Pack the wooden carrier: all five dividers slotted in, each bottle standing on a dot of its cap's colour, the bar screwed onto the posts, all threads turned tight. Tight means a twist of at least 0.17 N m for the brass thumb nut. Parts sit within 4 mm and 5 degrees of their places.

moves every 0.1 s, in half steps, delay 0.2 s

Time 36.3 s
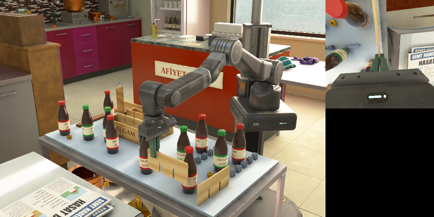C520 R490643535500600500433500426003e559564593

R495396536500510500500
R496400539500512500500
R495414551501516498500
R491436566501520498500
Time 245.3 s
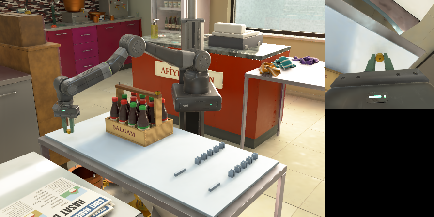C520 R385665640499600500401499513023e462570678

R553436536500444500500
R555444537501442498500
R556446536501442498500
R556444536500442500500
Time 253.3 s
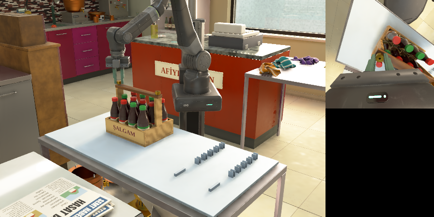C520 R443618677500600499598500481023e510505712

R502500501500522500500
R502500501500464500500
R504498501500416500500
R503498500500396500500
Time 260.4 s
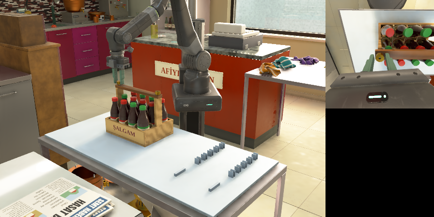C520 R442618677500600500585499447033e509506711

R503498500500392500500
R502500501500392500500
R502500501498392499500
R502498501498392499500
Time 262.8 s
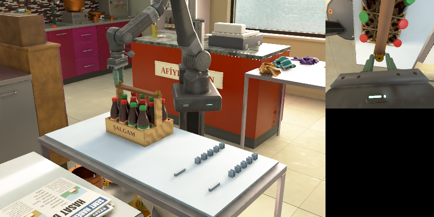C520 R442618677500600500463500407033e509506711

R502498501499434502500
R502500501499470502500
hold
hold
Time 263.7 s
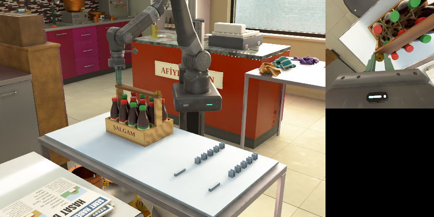C520 R442618677499600500533500406023e510505711

R503498502500608500500
R503498502500608500500
R503498502500606500500
R503498502500606500500
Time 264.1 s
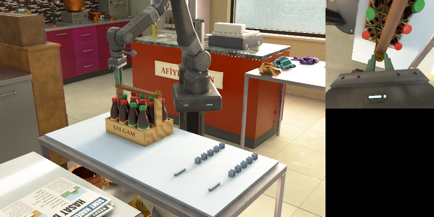C520 R442618677499600500461500408023e510505711

R503498502500608500500
R503498502500608500500
R503498502500608500500
R503498502500608500500
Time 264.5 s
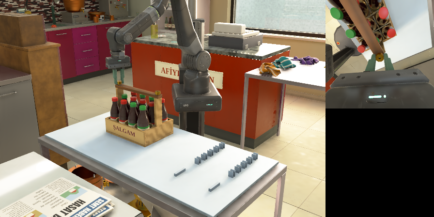C520 R442618677499600500406500465023e510505711

R503498502500608500500
R504498501500606500500
R504498501500606500500
R503498500500608500500
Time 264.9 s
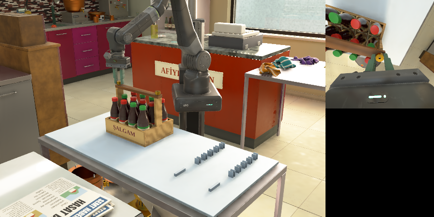C520 R443619677500600501411500545023e510505711

R503498500500608500500
R503498500500608500500
R503498500500608500500
R503498500500608500500
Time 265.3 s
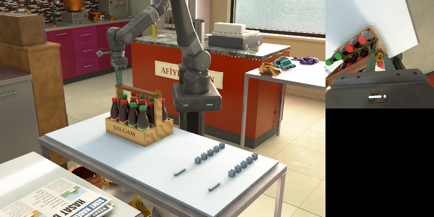C520 R443619677500600500471500596023e510506711

R503498500500606500500
R501498498500606500500
R501498498500608500500
R501498498500608500500
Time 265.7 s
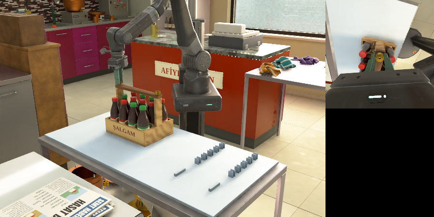C520 R443619677501600500550500587023e510506711

R501498498500608500500
R500498500500608500500
R500498500500606500500
R500498500500606500500
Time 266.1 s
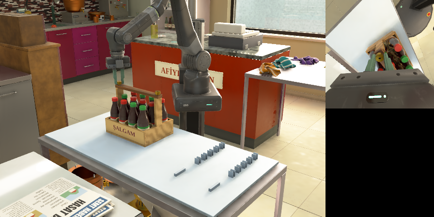C520 R443619677500600500597500523023e509506711

R500498500500602500510
R500498500500568500500
R500496500500522500500
R500498500500464500500
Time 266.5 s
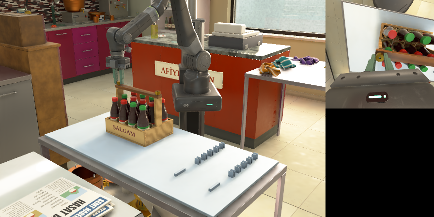C520 R442619677500600499585500447023e509506711

R502500501500416500500
R503500502500396500500
R503498502500394500500
R502498501500394500500
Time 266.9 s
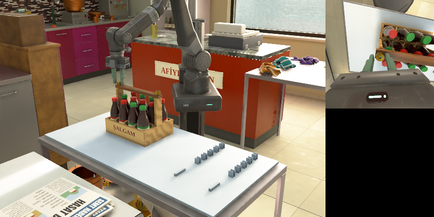C520 R442619676500600499593500465033e509506711

R503498500500394500500
R503500500500394500500
R502500501500394500500
R502500501500394500500
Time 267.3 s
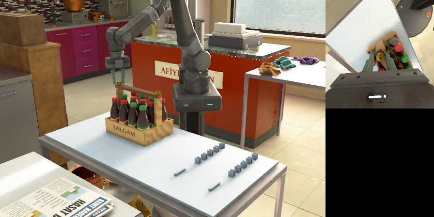C520 R442618676501600500590500543033e509506711

R503498502500394500500
R503498502500394500500
R502500501500394500500
R502500501500394500500
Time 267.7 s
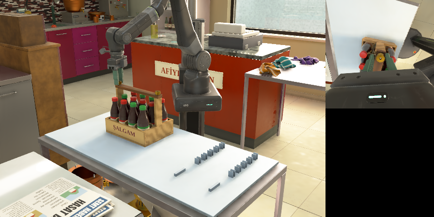C520 R442619677501600500532500595033e509506711

R502498501500394500500
R503498500500394500500
R503500500500392500500
R502500501500392500500
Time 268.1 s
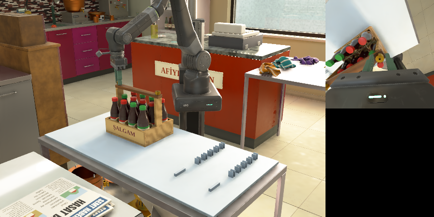C520 R442619677500600501454500589033e509506711

R502498501500394500500
R502498501500394500500
R502498501499394502500
R502500501499394502500
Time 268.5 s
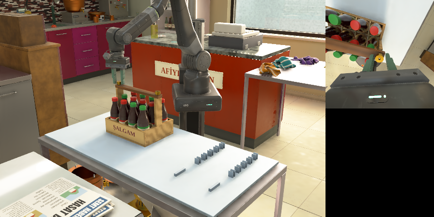C520 R442619677500600501404500527033e509506711

R503500502500394500500
R502498501500394500500
R503498500500394500500
R503498500500394500500
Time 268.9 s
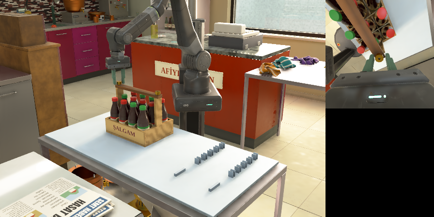C520 R442619677499600500414500449033e509506711

R502500501500394500500
R502500501500394500500
R503498502500400500485
R503498502500434500500
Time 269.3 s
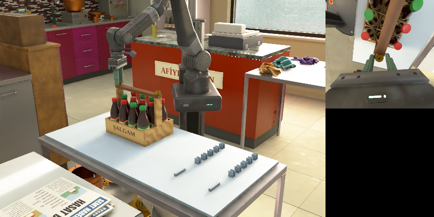C520 R442619677500600500477500403033e509506711

R502498501500472500500
R502500501500492500500
hold
hold
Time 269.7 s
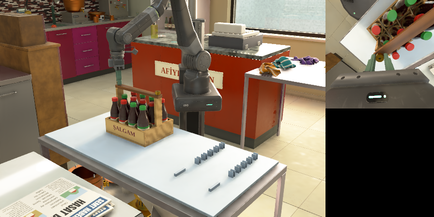C520 R442619677500600500527500404023e509506711

R502500501499500502494
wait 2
R502500501500544500500
R502500501500590500500
R502500501500606500500
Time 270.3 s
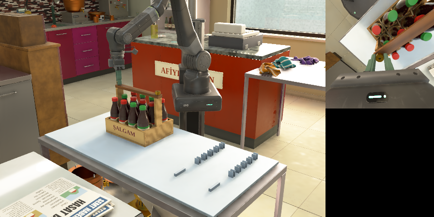C520 R442619677500600500528500404023e509506711

R502498501500606500500
R502498501500606500500
R502498501500606500500
R502498501500606500500
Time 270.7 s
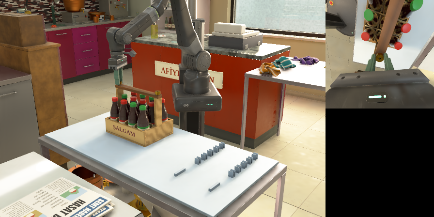C520 R442619677500600500456500410023e509506711

R502498501500606500500
R502498501500606500500
R502498501502606501500
R502498501500606500500
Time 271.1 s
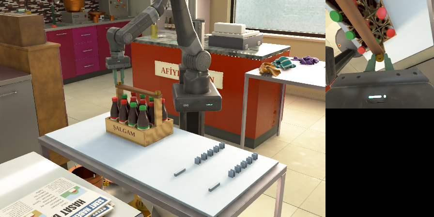C520 R443619677500600500405500469023e509506711

R502498501500606500500
R502498501500606500500
R502498501500606500500
R503498500501606498500
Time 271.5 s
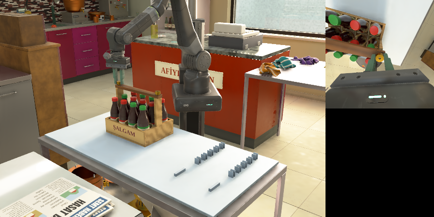C520 R443619677500600500412500547023e509506711

R503498500501606498500
R503498500500606500500
R503498500500606500500
R503498500501606498500
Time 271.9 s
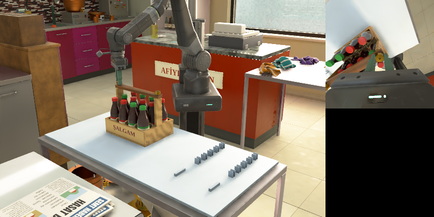C520 R443619677500600500473500596023e509506711

R503498500501608498500
R503498500500608500500
R501498498500606500500
R501498498500606500500
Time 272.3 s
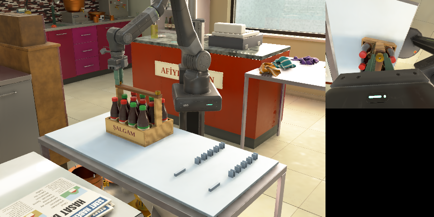C520 R443619677500600500551500586023e509506711

R501498498500606500500
R501498498500606500500
R501498498498606499500
R500498500498606499500
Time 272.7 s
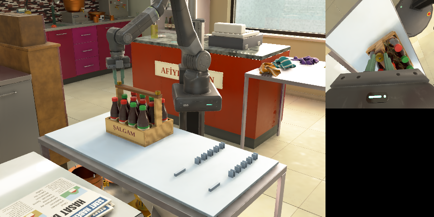C520 R443619677500600500597500522023e509506711

R500498500500600500510
R501498498500566500500
R501498498498522499500
R501498498498466499500
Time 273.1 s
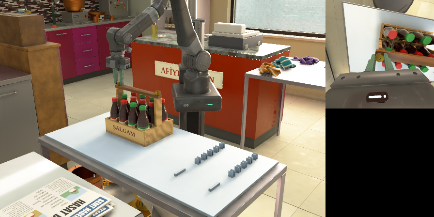C520 R442619677500600500585500447023e509506711

R501498498500420500500
R502498501500400500500
R503498502500398500500
R503500502500398500500
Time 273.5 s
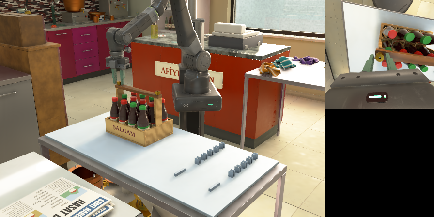C520 R442619676500600500593500463033e509506711

R502500501500398500500
R502500501498398499500
R502498501498398499500
R502498501500398500500
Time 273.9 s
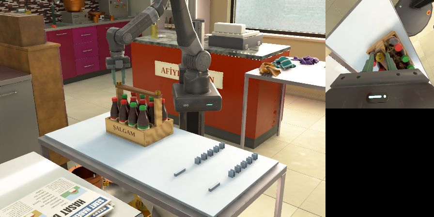C520 R442619677500600500592500539033e509506711

R502500501500398500500
R502500501500398500500
R502498501500398500500
R503498502500396500500
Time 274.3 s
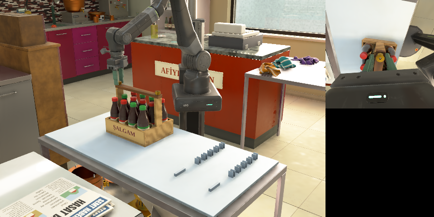C520 R442619677501600500539500592033e509506711

R502500501499396502500
R502500501499398502500
R503498500500398500500
R503498500500398500500
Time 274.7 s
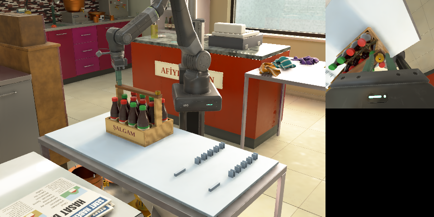C520 R442619677500600500462500593033e509506711

R502500501500398500500
R503500502500398500500
R502498501500398500500
R502498501500398500500
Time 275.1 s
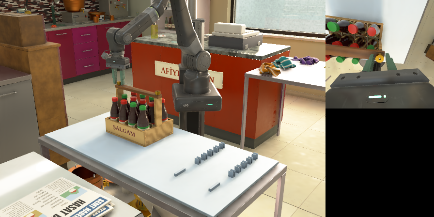C520 R442619677500600500408500540033e509506711

R502498501500398500500
R502500501500398500500
R502500501499398502500
R503498500499398502500
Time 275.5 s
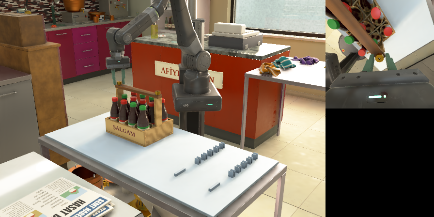C520 R442619677500600500407500464033e509506711

R504498501500404500485
R502498501500436500500
R502500501500472500500
R502500501500492500500
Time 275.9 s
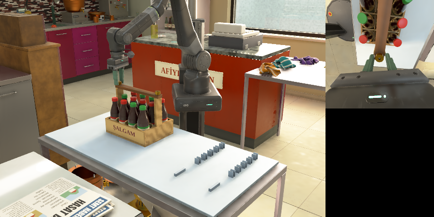C520 R443619677500600500457500410033e509506711

hold
hold
hold
R502498501500500500494
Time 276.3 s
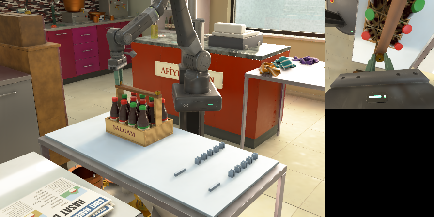C520 R442619677500600500469500405023e509506711

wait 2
R502498501500546500500
R502498501500590500500
R502498501500606500500
R502498501500608500500
R502498501500608500500
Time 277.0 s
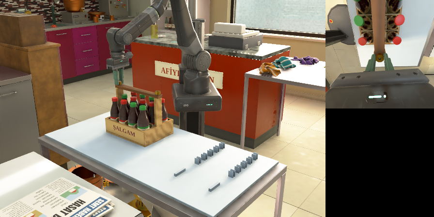C520 R442619677500600500432500427023e509506711

R503498502500606500500
R503498502500606500500
R503498502500608500500
R503498502500608500500
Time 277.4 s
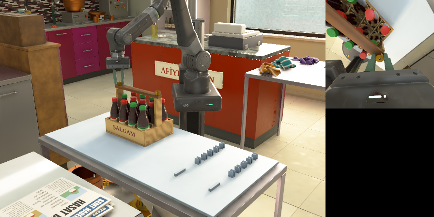C520 R443619677500600500400500500023e509506711

R504498501500608500500
R504498501501608498500
R504498501501608498500
R503498500501606498500
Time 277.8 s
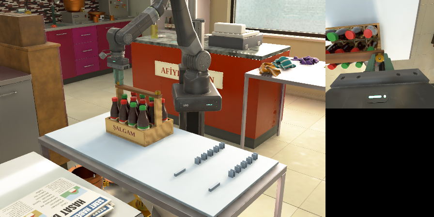C520 R443619677500600500432500573023e509506711

R503498500501608498500
R503498500500610500500
R503498500500610500500
R501498498500612500500
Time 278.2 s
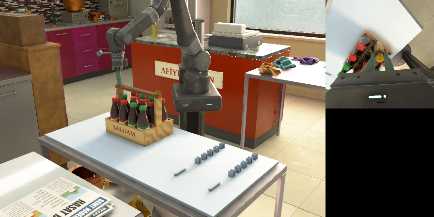C520 R443619677501600500505500600023e509506711

R500498500502612501500
R500498500502612501500
R500498500500604500500
R500498500500566500500
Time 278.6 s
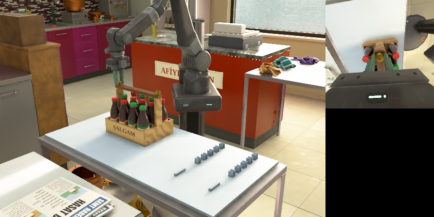C520 R443619677500600500576500565024e509506711

hold
R503498500500506500504
R503498500500502500500
hold
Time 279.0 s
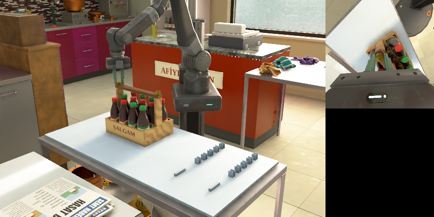C520 R443619677500600499595500532023e509506711

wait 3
R500498500500534500500
R500498500500570500500
R500498500500582500500
R500498503500584500500
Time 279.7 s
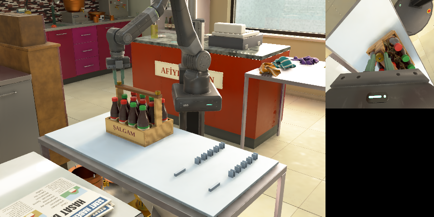C520 R443619677501600499598500522023e509506711

R500498503501584498500
R502498501501580498500
R500498500500550500500
R502498501500520500500
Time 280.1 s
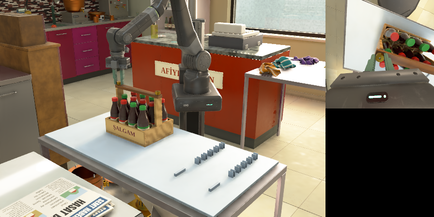C520 R442619677500600499592499462024e509506711

hold
R502498501
R502498501500502500510
R502498501500502500509
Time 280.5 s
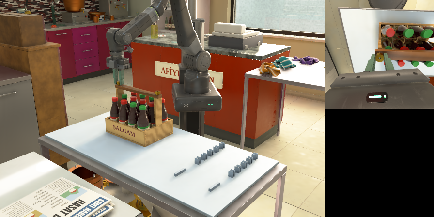C520 R442619677500600499582499443023e509506711

hold
hold
hold
hold
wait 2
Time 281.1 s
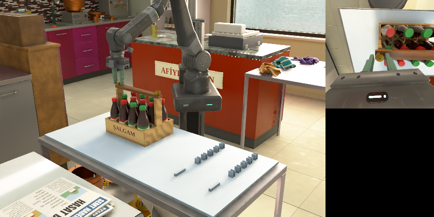C520 R442619677500600499582499442032e509506711

R502484501
R502466501
R508446506
R516432512
R526424522
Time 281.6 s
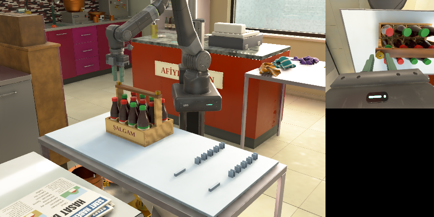C520 R442614677500600499582499442032e510505712

R538424530
R541428532
R539436528
R529454521
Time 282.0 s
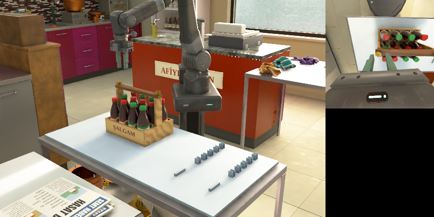C520 R449598682500600499582500442032e521500721

R519470514
R511484508
hold
hold
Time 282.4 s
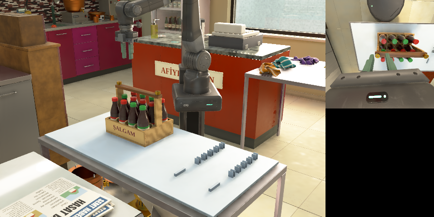C520 R454589686500600499582499442032e529498728

hold
hold
hold
hold
